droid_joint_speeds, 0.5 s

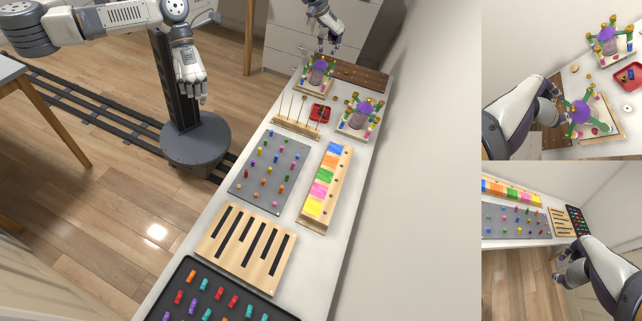R joints 97 54 -92 130 -122 91 -89, 485 -194 1010, 0 0 -100, 97 -26 0, 17, tips 15 24 125, 15 69 126, 6 43 74, -10 40 66, -22 39 60. L joints 100 75 -106 125 49 -83 90, 492 373 962, 2 4 -100, -81 -58 -4, 16, tips 15 -25 125, 15 -69 126, 6 -43 73, -10 -41 66, -22 -39 59. Torso joints 676. Base. Camera 1014 -471 1517, -44 38 -81, 61 79 4

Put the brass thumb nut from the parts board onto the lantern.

[0.00, 0.00, 0.00, 0.00, 0.00, 0.00, 0.00, 0.82, 0.000, 0.000, 0.000, 0.000, 0.000, 0.000, 0.000, 0.000, 0.000, 0.000, 0.000, 0.000, 0.000, 0.000, 0.000, -0.14, -0.08, -0.17, -0.55, 0.00, -0.02, 0.52, 0.84, 0.000, 0.000, 0.000, 0.000, 0.000, 0.000, 0.000, 0.000, 0.000, 0.000, 0.000, 0.000, 0.000, 0.000, 0.000, -0.001, 0.000, 0.000, 0.000]
